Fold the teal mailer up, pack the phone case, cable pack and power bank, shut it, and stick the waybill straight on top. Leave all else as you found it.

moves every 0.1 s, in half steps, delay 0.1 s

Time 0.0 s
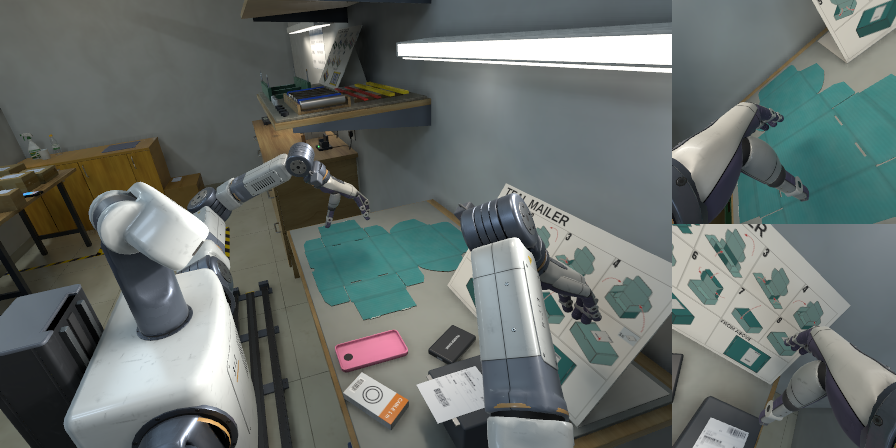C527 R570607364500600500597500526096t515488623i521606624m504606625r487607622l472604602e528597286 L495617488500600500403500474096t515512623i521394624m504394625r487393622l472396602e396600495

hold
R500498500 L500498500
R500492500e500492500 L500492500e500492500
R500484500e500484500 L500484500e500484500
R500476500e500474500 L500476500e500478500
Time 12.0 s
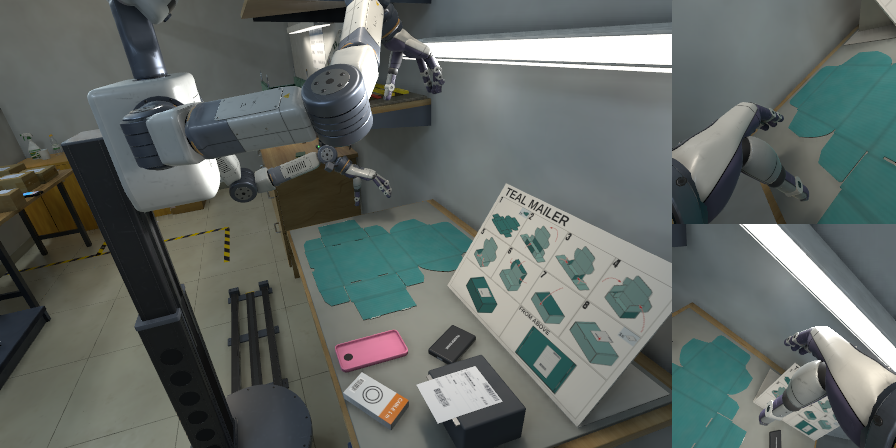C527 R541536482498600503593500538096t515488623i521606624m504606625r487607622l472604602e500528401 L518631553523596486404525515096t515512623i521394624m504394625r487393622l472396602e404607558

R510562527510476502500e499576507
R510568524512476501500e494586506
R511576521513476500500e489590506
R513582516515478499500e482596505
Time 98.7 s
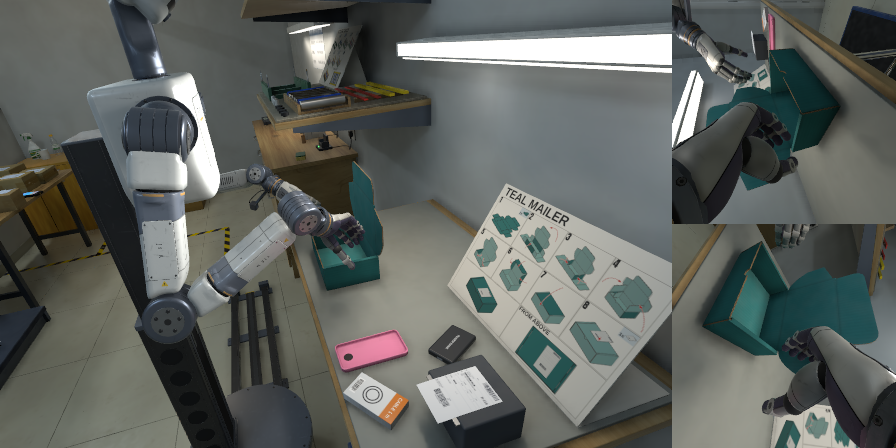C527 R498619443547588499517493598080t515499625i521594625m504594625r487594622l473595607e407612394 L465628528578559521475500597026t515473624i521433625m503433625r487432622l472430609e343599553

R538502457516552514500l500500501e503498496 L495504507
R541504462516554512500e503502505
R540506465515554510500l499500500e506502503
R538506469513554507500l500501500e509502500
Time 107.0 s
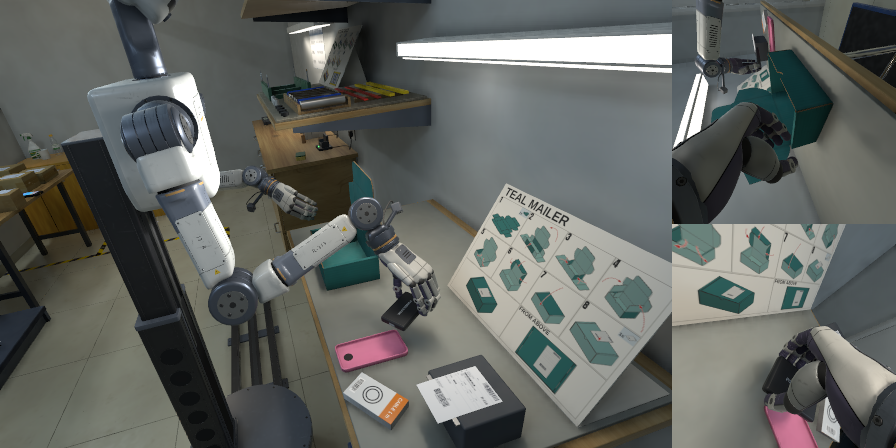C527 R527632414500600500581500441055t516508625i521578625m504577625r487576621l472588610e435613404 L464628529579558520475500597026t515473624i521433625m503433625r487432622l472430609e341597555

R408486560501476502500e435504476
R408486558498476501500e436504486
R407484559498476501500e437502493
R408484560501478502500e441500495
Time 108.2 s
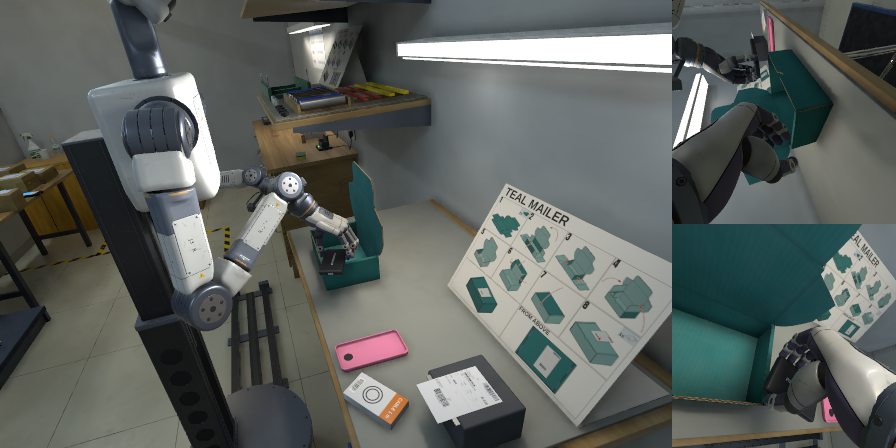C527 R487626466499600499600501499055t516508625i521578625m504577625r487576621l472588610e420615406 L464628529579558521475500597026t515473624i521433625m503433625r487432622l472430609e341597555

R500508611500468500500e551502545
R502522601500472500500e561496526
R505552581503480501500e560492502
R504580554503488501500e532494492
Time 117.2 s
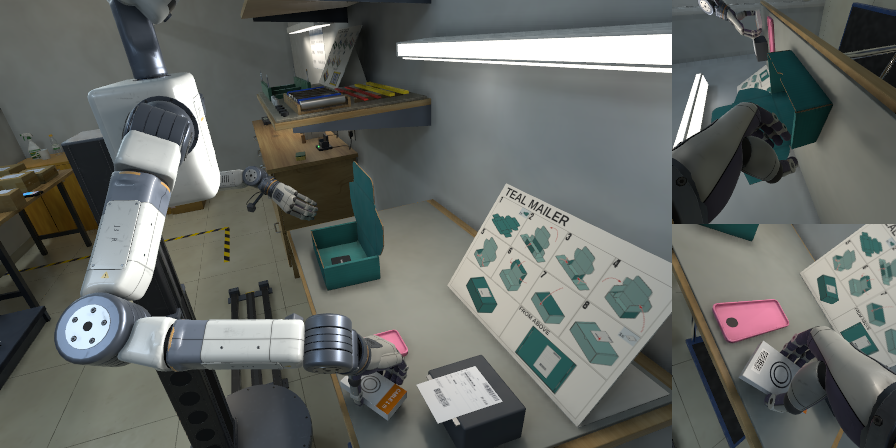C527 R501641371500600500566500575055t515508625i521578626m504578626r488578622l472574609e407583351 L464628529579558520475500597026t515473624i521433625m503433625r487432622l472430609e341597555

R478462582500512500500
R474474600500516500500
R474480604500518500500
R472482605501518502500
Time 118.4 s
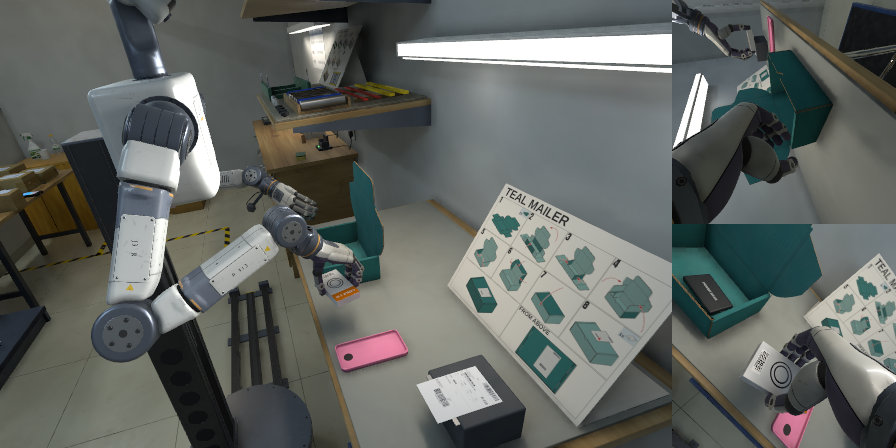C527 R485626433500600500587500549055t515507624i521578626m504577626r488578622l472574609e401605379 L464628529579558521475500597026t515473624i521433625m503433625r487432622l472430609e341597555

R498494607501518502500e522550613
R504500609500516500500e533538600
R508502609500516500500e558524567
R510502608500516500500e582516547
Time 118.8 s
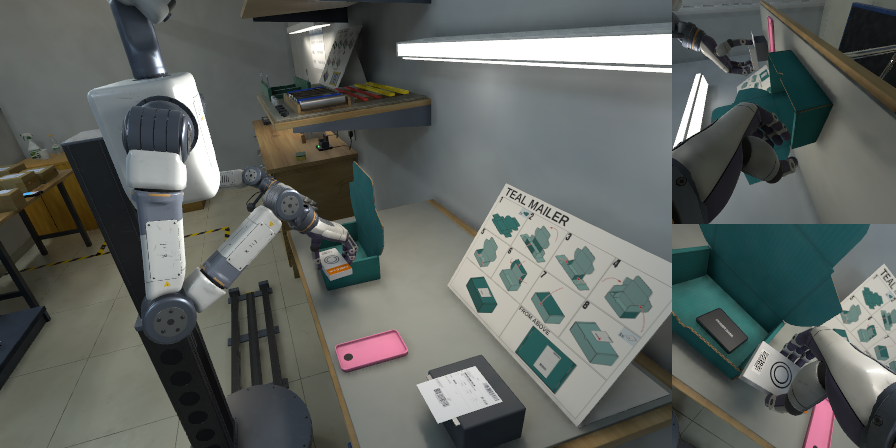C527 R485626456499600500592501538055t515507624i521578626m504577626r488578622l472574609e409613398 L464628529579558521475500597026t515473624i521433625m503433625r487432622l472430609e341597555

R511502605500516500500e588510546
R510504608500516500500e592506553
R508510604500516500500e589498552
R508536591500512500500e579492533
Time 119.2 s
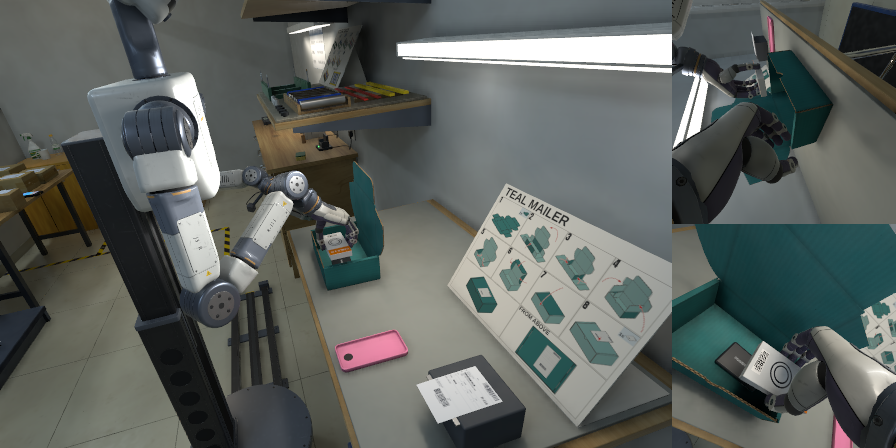C527 R487626478499600500596501526055t515507624i521578626m504577626r488578622l472574609e428615409 L464628529579558521475500597026t515473624i521433625m503433625r487432622l472430609e341597555

R507564569500508500500e551492516
R505578540e516498505
R501576520e492502498
R498564505503500501500e487502493
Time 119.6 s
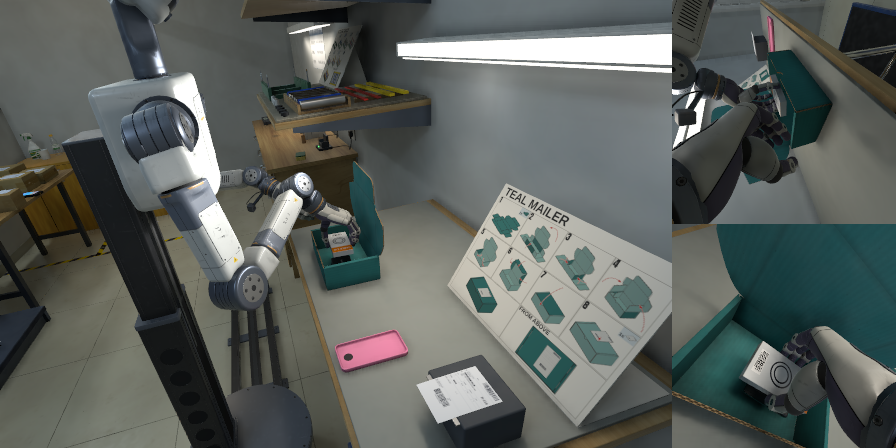C527 R489639491500600499598501521055t515507624i521578626m504577626r488578622l472574609e434614412 L464628529579558520475500597026t515473624i521433625m503433625r487432622l472430609e341597555

R498548501t500509500i500496499m500496499
R500524500t500503500i500499500m500499500
Rt500499500i500501500m500501500r500501500l500501500
Rt500497500i500503500m500503500r500504500l500504500
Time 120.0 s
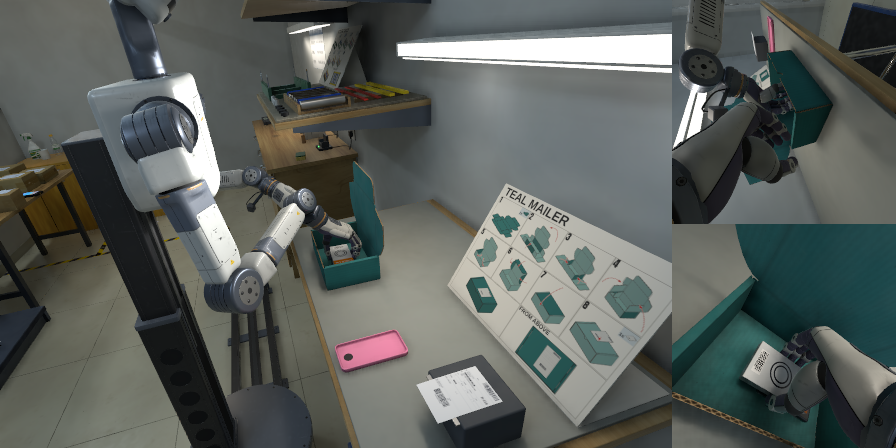C527 R488647492499600500598501521057t515506624i521578625m504578626r488578622l472574609e433614411 L464628529579558520475500597026t515473624i521433625m503433625r487432622l472430609e341597555

Rt500495500i500505500m500505500r500506500l500506500
Rt500491500i500513500m500513500r500512500l500517499
Rt500496500i500510500m500511500r500510500
Rt500501500
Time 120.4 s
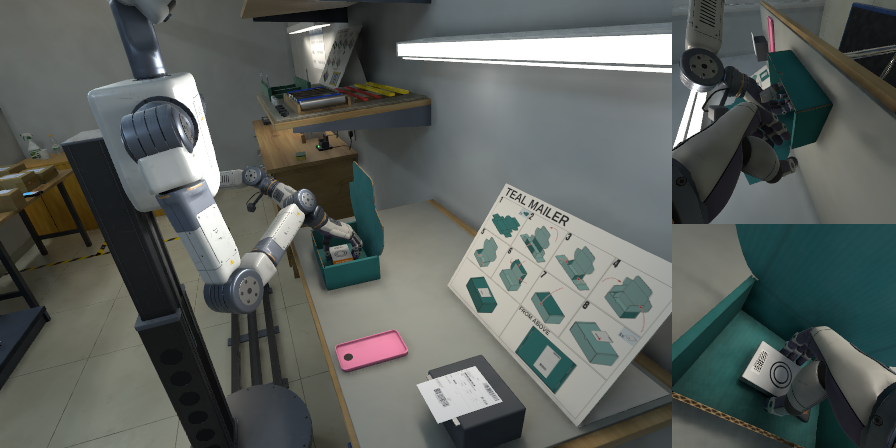C527 R488647492499600500598501521074t515499624i521588626m504588626r488588622l472587609e433614411 L464628529579558520475500597026t515473624i521433625m503433625r487432622l472430609e341597555

R500498500t500504500l500503499
R500482500
R500462500499502503500t500494500i500507500m500507500r500507500l500506497
R502446495499502516500t500490500m500510500r500510500l500508496e542490507
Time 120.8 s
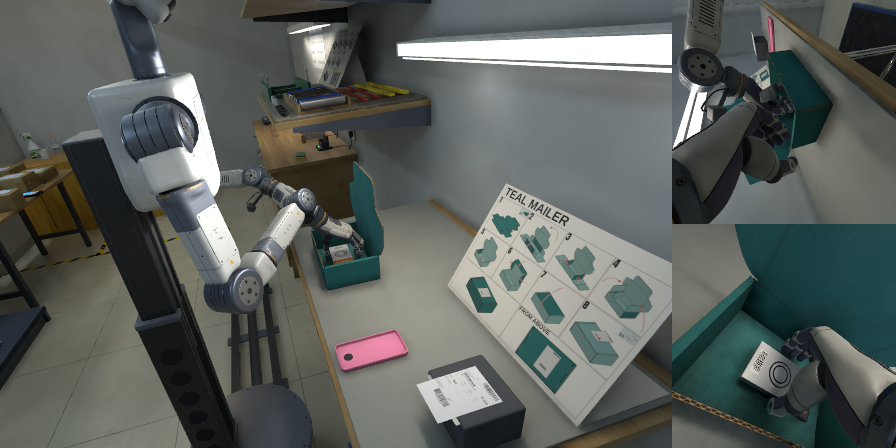C527 R488645492499600500598501521075t515502624i521591626m504592626r488591622l472593608e433614411 L464628529579558520475500597026t515473624i521433625m503433625r487432622l472430609e341597555

R503436485498502530500i500507500r500509500e565484507
R505426466497502538500i500505500e577476495
R501426447498502539500e561478488
R503442424499500537500l500501500e534484471
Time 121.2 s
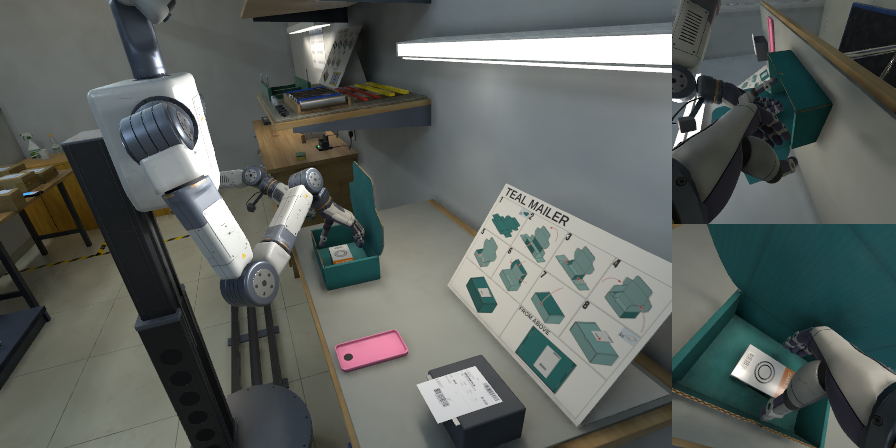C527 R488631487478598499596521519095t515492624i521601626m504601626r488602622l472601604e447610411 L464628529579558520475500597026t515473624i521433625m503433625r487432622l472430609e341597555

R502462406501498536500e511490453
R506480395505486531500l500499500
R512490394512474527500l500499500e504478405
R516498403518464522500e513460384
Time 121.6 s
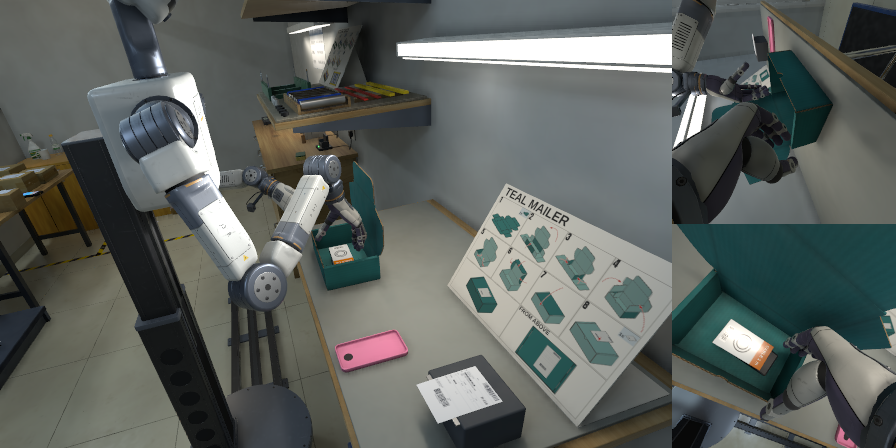C527 R488624470458591499588541523095t515492624i521602626m504601626r488602622l472601604e448608402 L464628529579558520475500597026t515473624i521433625m503433625r487432622l472430609e341596555

R520502415523460517500l500501500e515448383
R520504422525458514500e501452400
R517504425527458508500
R515504426528458501500
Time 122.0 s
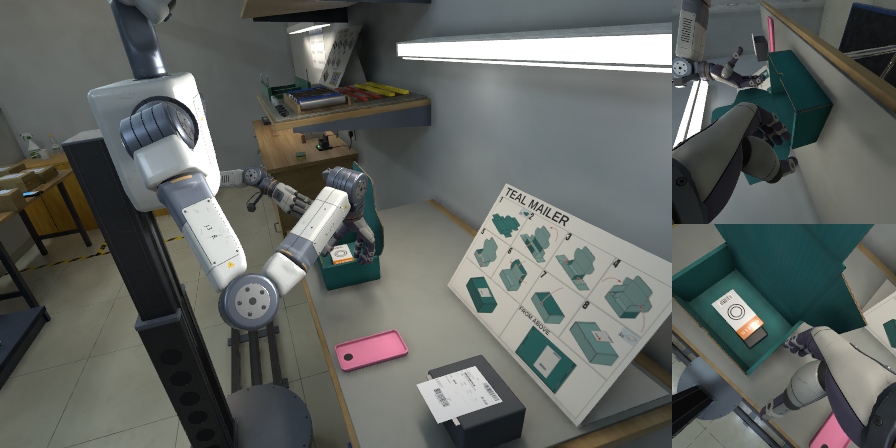C527 R491624451447584499571546553095t515492624i521602626m504601626r488602622l472602604e450599379 L464628529579558520475500597026t515473624i521433625m503433625r487432622l472430609e341597555

R515504426528458497500
R515504426527456490500
R515504426527454486500
R513504427524454481500
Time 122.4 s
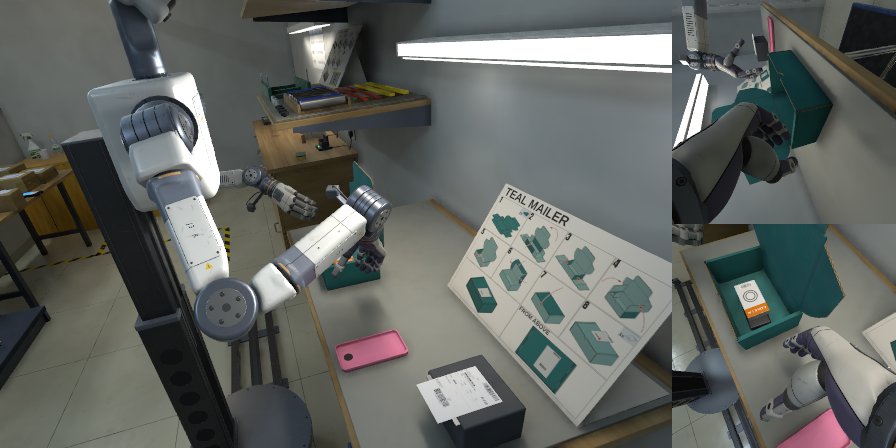C527 R495625433450587499548529583095t515492624i521602626m504601626r488602622l472601604e444591364 L464628529579558520475500597026t515473624i521433625m503433625r487432622l472430609e341596555

R513504427522454477500
R513504425520450474500e483482473
R513504425518450470500
R511504426516448467500
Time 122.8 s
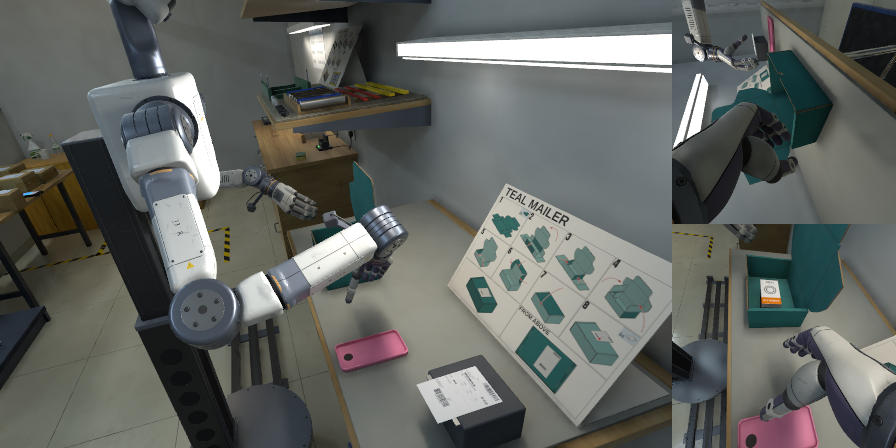C527 R498626418466594499519508598095t515492624i521602626m504601626r488602622l472601604e441587358 L464628529579558520475500597026t515473624i521433625m503433625r487432622l472430609e341597555

R511504426513448464500
R509504432507450462500
R506504443504458461500
R504502464502474474500
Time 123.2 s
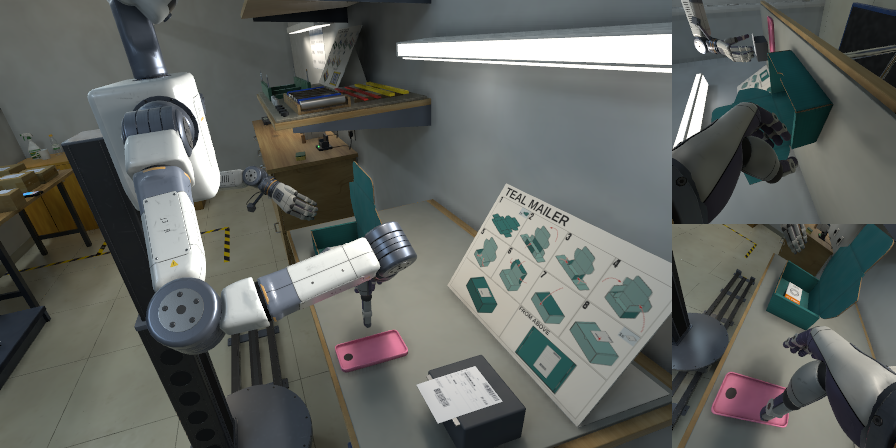C527 R502627403493600499484500599095t515492624i521602626m504601626r488602622l472601604e436582352 L464628529579558520475500597026t515473624i521433625m503433625r487432622l472430609e341597555

R501500488500490491500
hold
hold
R500528500
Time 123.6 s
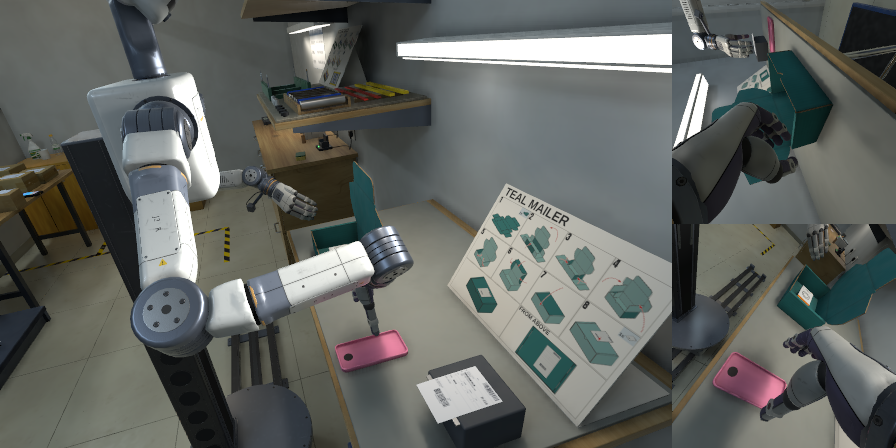C527 R502627400500600500476500597095t515492624i521602626m504601626r488602622l472601604e436581351 L464628529579558520475500597026t515473624i521433625m503433625r487432622l472430609e341597555

R499554498
R496574497
R497576499
R497568499500498500500
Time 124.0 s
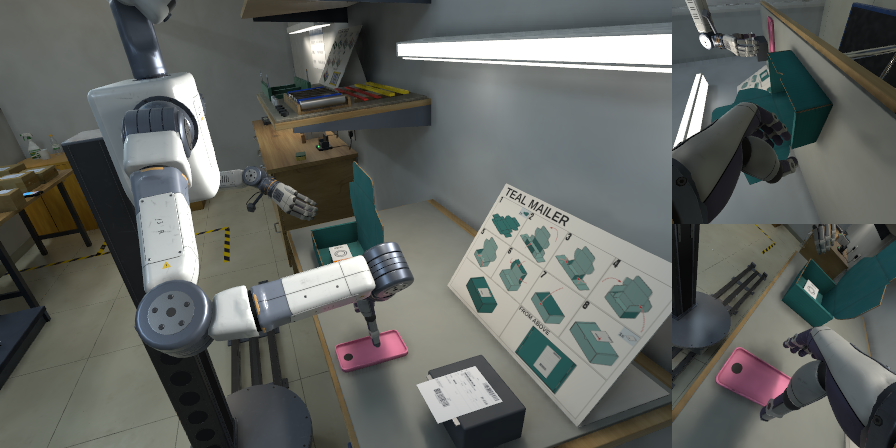C527 R502639400500600500476500597095t515492624i521602626m504601626r488602622l472601604e435585355 L464628529579558520475500597026t515473624i521433625m503433625r487432622l472430609e341597555

R500556500
R500546500
R498540501
R500524500
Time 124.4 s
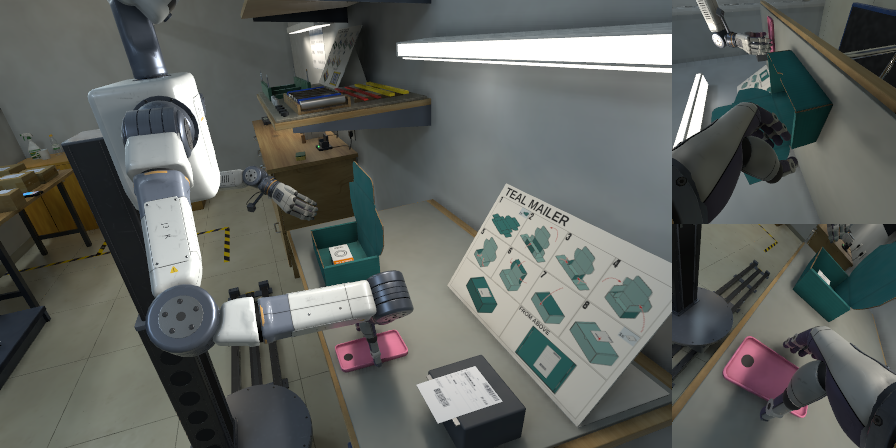C527 R502650400500600500475500597095t515492624i521602626m504601626r488602622l472601604e435589358 L464628529579558520475500597026t515473624i521433625m503433625r487432622l472430609e341597555

hold
hold
Rt500505500i500497500m500496500r500495500l500496502
hold
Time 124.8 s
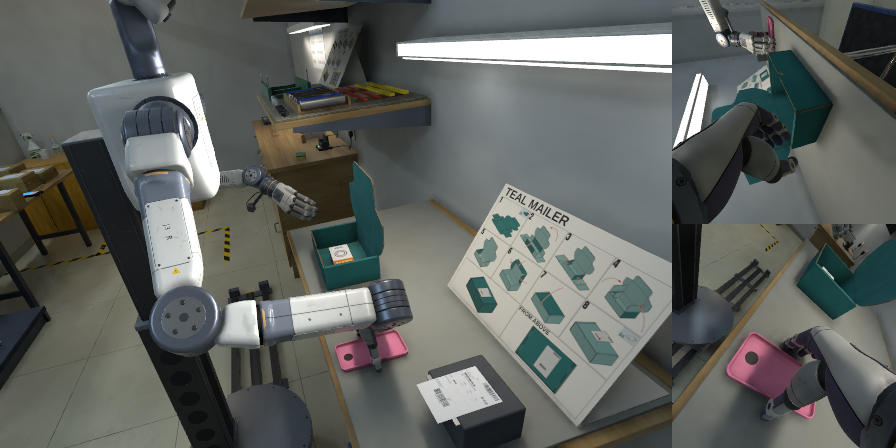C527 R502652400500600500475500597092t515493625i521600626m504601626r488601622l472600605e435589358 L464628529579558520475500597026t515473624i521433625m503433625r487432622l472430609e341597555

Rt500504500i500497500m500496500r500495500
Rt500504500i500497500m500495500r500495500l500497501
Rt500505500i500497500r500495500
Ri500497500m500495500r500495500
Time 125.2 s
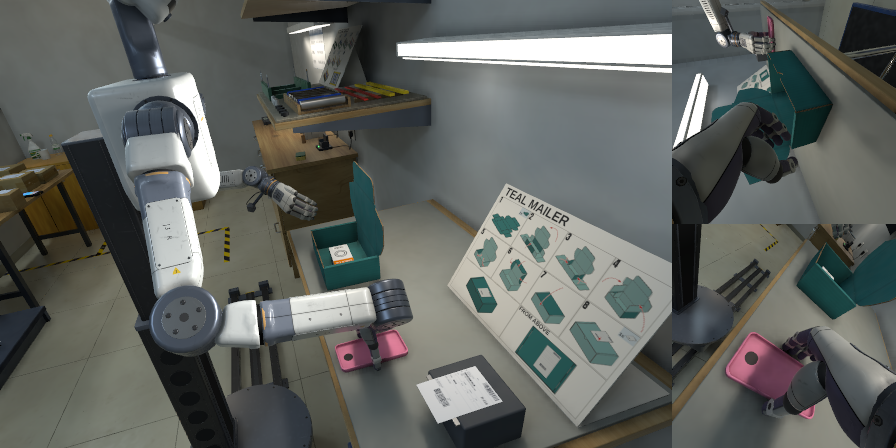C527 R502652400500600500475500597081t515500625i521595626m504596625r488593622l472595607e435589358 L464628529579558520475500597026t515473624i521433625m503433625r487432622l472430609e341597555

Rt500504500i500497500m500495500r500495500l501491503
Rt500504500i500497500m500495500r500495500l501488502
Rt500504500m500495500r500495500
Rt500499500i500497500m500495500r500501500l500495500
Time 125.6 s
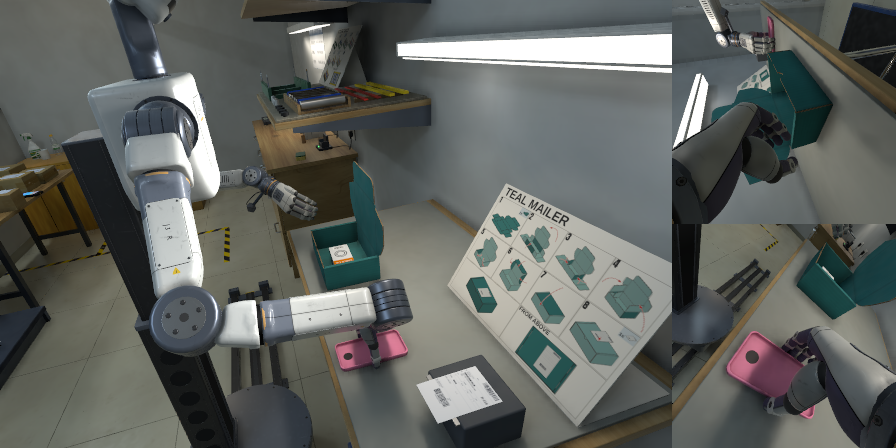C527 R502652400500600500475500597074t516503624i521592626m504591625r487589622l473583609e435589358 L464628529579558520475500597026t515473624i521433625m503433625r487432622l472430609e341597555

Rm500495500r500501500l500494500
Ri500497500m499500500l500494500
Rm500501500l500494500
Ri500497500l500494500
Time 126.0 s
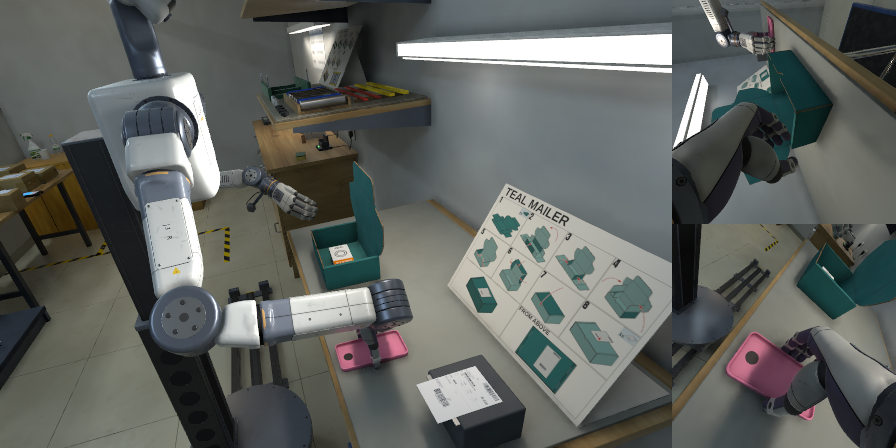C527 R502652400500600500475500597074t515501624i521590626m504590625r487590622l473577609e435589358 L464628529579558520475500597026t515473624i521433625m503433625r487432622l472430609e341597555

Rt500503500i500501500m500499500l500510500
Rt500508501i500499500m500497500r500499500
R500498500t500511501i500497500m500496500
R500488500i500495500
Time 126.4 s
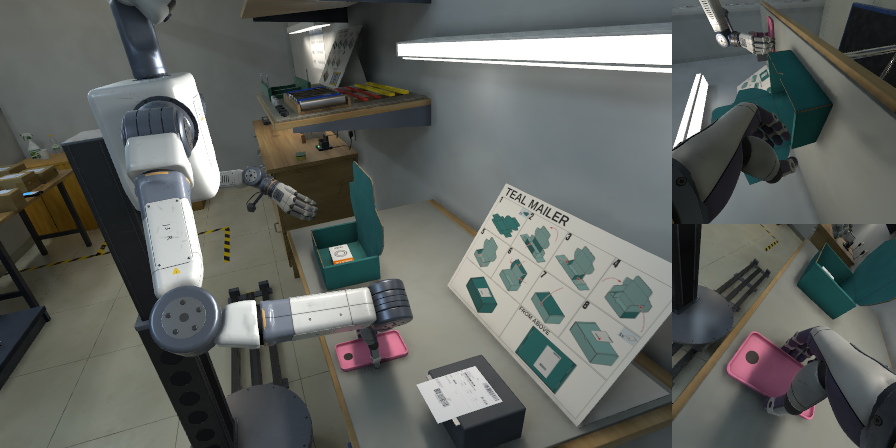C527 R502652400500600500475500597072t515503625i521590626m504590625r487590622l473586609e435589358 L464628529579558520475500597026t515473624i521433625m503433625r487432622l472430609e341597555

R500476500m500496500r500499500
R500466500i500495500
R499464498
R499476498t500509500r500499500
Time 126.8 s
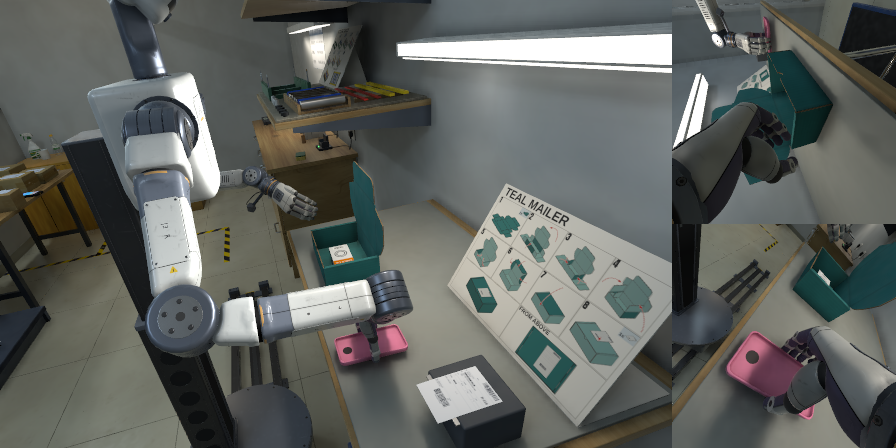C527 R502647400500600500475501597071t515503625i521589626m504589625r487589622l473587609e435588357 L464628529579558520475500597026t515473624i521433625m503433625r487432622l472430609e341597555

hold
hold
R501500502
R499494503
R498472510
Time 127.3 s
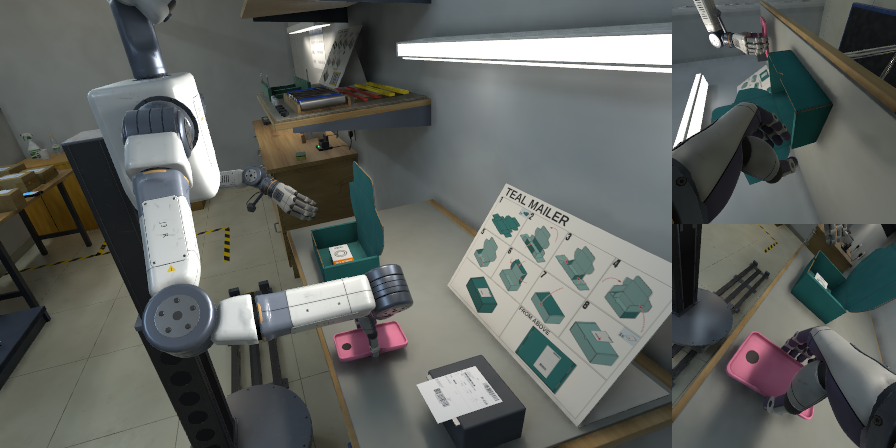C527 R502645400500600500475500597071t515503625i521589625m504589625r487589622l473587609e435587356 L464628529579558520475500597026t515473624i521433625m503433625r487432622l472430609e341597555

R494452519500504500500
R485448544500518500500
R472456567500534500500
R467466579500542500500e455520508
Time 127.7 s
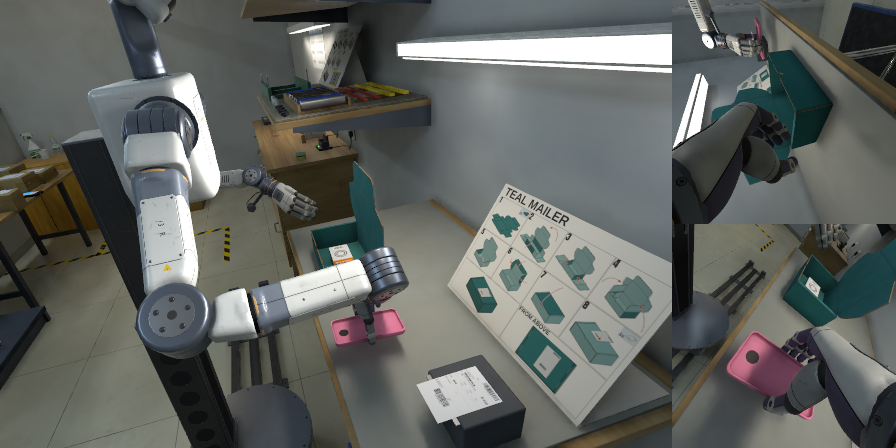C527 R499636406500600499484501599071t515503625i521589625m504589625r487589622l473587609e431586354 L464628529579558520475500597026t515473624i521433625m503433625r487432622l472430609e341597555

R465472580500544500500e454528515
R466476581502546499500
R466478581502546499500
R468478580501546502500
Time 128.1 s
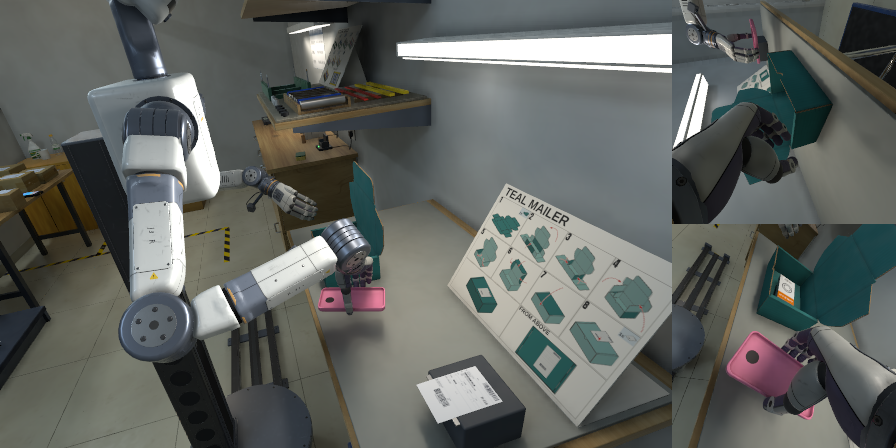C527 R492630423500600499516501599071t515503625i521589625m504589625r487589622l473587609e422592358 L464628529579558520475500597026t515473624i521433625m503433625r487432622l472430609e341597555

R469480582501546502500e471542547
R477484580500544500500e475550563
R482490582500546500500e482556577
R493494581500546500500e490556587
